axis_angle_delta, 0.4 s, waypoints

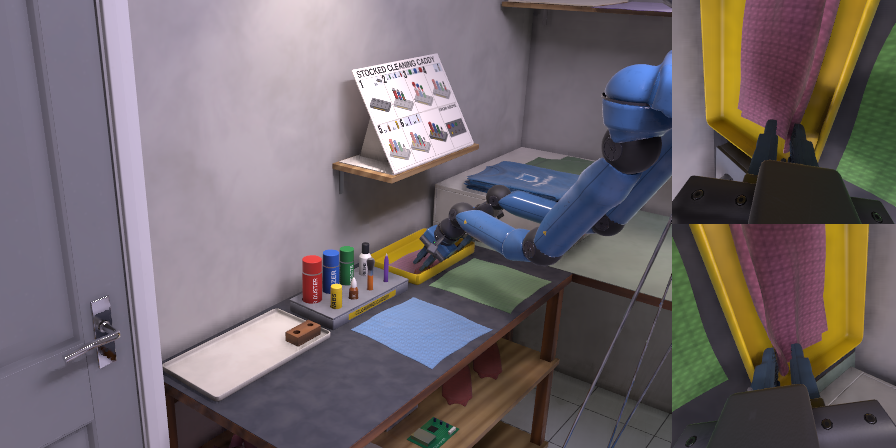R 701 -180 42, 57 0 -82, 82 0 57, 18. L 700 28 42, 57 1 -82, -82 -1 -57, 18. Base. Camera -414 1703 938, 61 -71 -36, -76 -66 0

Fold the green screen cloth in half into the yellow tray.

right position: -2.0 0.0 2.8; rotation: 0.08 1.00 0.00 1.6; gripper: 2.3
left position: -2.1 0.0 2.7; rotation: 0.07 1.00 -0.02 1.7; gripper: 2.3
base: 0.0 0.0 0.0
